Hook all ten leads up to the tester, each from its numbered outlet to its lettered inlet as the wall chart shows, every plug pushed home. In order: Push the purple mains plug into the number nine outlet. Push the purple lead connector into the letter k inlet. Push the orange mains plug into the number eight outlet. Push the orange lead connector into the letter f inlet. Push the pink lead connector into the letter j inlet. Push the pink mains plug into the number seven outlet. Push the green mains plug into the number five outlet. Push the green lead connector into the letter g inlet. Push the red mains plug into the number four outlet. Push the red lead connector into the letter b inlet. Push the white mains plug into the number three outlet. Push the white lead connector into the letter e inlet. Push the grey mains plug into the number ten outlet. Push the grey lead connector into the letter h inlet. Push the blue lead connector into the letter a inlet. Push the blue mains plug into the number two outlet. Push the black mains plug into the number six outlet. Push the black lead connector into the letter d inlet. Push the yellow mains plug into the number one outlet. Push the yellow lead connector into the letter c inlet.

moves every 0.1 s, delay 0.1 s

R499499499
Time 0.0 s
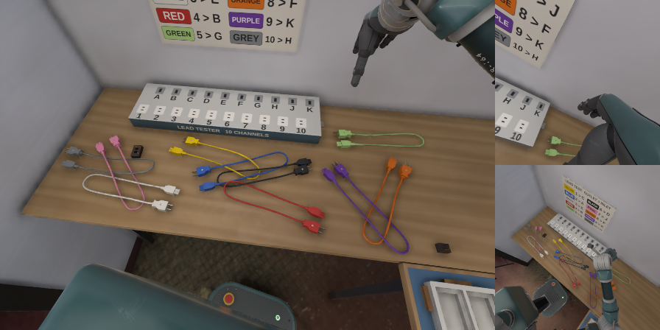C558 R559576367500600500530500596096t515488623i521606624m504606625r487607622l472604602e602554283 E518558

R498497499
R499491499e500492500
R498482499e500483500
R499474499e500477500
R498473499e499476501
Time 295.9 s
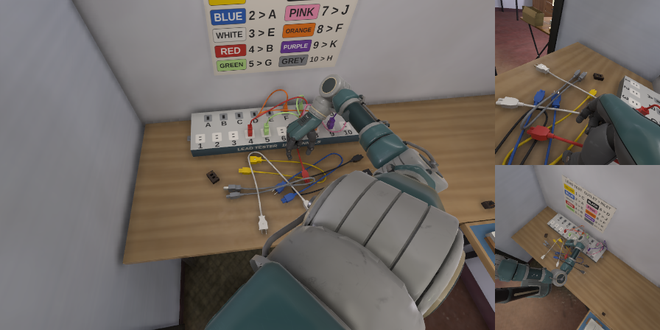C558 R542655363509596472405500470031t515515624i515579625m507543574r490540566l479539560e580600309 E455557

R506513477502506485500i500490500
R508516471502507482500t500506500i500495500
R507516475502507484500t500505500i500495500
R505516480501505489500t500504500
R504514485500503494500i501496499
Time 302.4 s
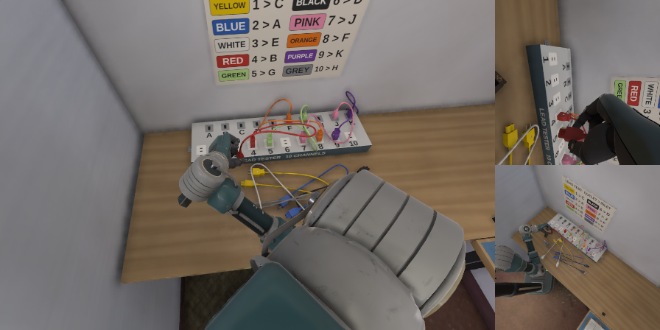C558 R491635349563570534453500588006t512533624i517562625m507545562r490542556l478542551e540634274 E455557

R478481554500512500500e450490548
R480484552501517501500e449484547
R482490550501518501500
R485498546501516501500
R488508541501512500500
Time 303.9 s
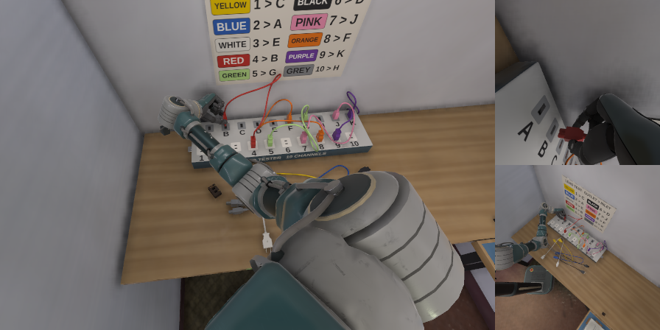C558 R477649396571570509488499599005t512533624i517562625m507545562r490542556l478542551e506619311 E455557

hold
hold
R499505498507506497500
R498510498513510493500
R498508498511508494500
hold
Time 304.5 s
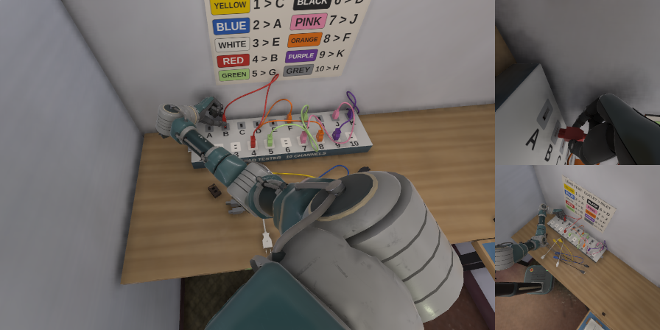C558 R476652396576564511496488599005t512533624i517562625m507545562r490542556l478542551e503618311 E455557

hold
hold
hold
hold
R499500498501500498500
R499501498503500497500
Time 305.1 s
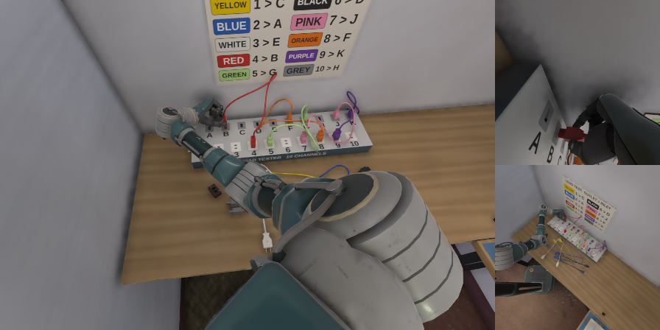C558 R476652396576564511497486599005t512533624i517562625m507545562r490542556l478542551e502617311 E455557

hold
R500501499501500499500t507533485r500501500
R500502499
R500504499
R500506498
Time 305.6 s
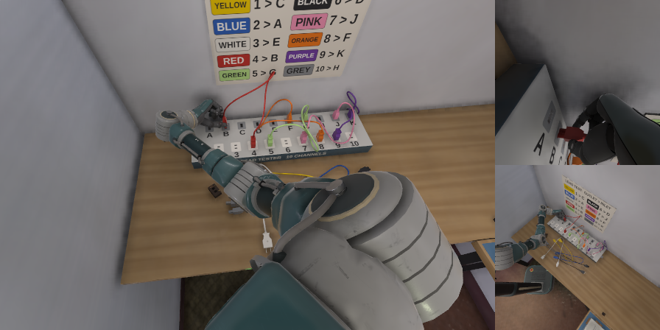C558 R476653396578561512497484599006t513533624i517562625m507545562r490543556l478542551e501617311 E455557

R500508498
hold
R501506498
R502505498t510532485
hold
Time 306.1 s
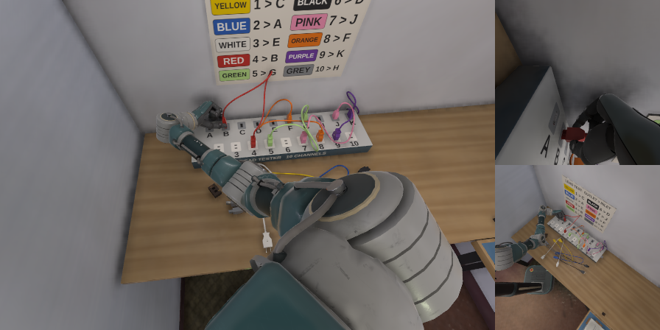C558 R476654397578561513497483598005t510534624i516562625m507545562r490543556l478542551e501617311 E455557

R502504498499500501500t512536483i507464482
R503505498499499506500t512538480i507462479
R504505497499498511500
R504506497499498509500t513539480
R503507497t513538480i508461478
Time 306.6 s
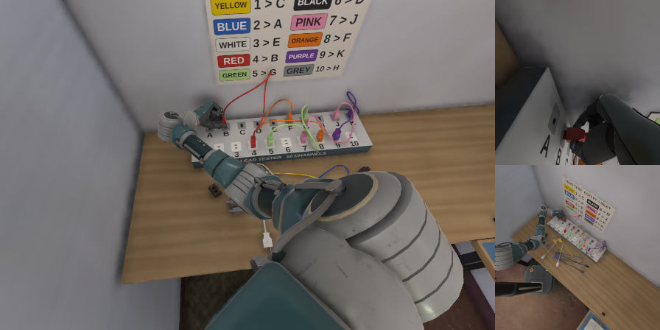C558 R476655397573567514497483599004t510534623i515563625m507545562r490543556l478542551e503618310 E455557

R502510497
R503511496
R503511495
R503510493
R502510492t511536481
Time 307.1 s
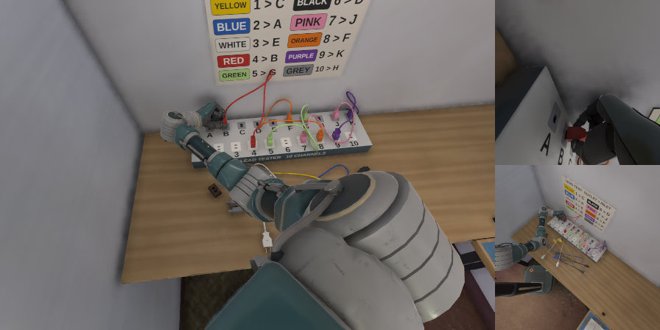C558 R476656397571569515496483598004t509536623i515564625m507545562r490543556l478542551e505619310 E455557

R502510491
hold
hold
hold
R503510494t511532483i509455477
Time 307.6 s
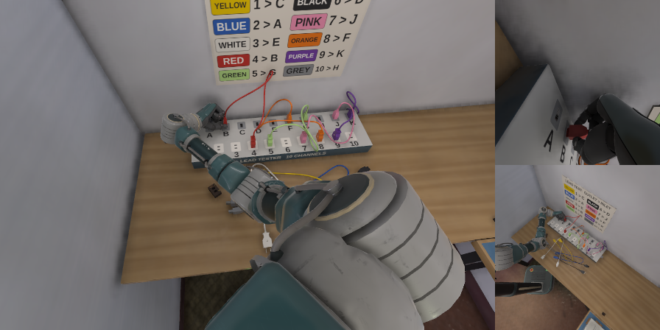C558 R476656395571569515496482598002t508540621i515568626m507545562r490543556l478542551e505620309 E455557

R503512494498501500500
R503514493
R504515493
R504514492
R504513491
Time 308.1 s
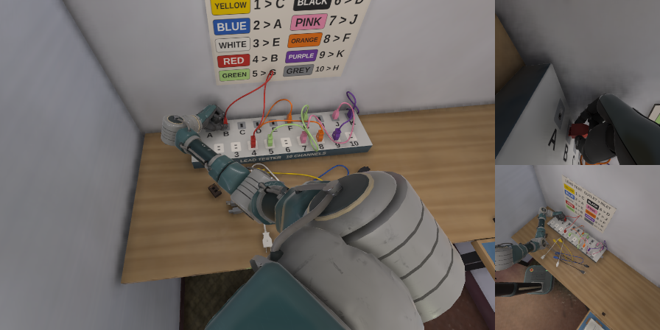C558 R476658395571569515497482598000t505544620i514571626m507545562r490543556l478542551e505620309 E455557

hold
hold
hold
R502503496499500500500t507513495i504472493
R500497499500500501500t500499500i500499500
R500496499i500501500
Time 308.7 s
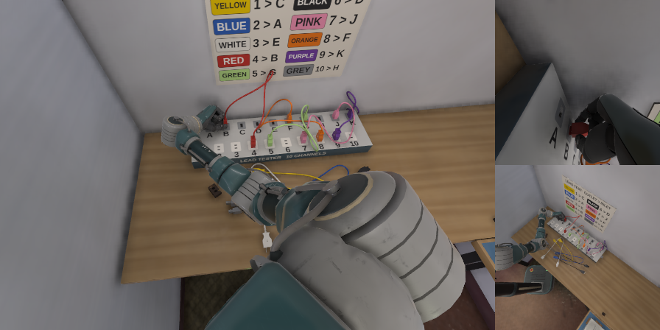C558 R476657394570569516496481598000t505544620i515572626m507545562r490543556l478542551e506621307 E455557

R501496498t500500499i500503499
R502493499497498505500t500500499i500503499e509499504
R502490501493496510500t500499500i500502500e514500505
R503487502491494512500e514500504
R503487503490494513500t510489505i500494500m500498512r500497510l501497509e511501503
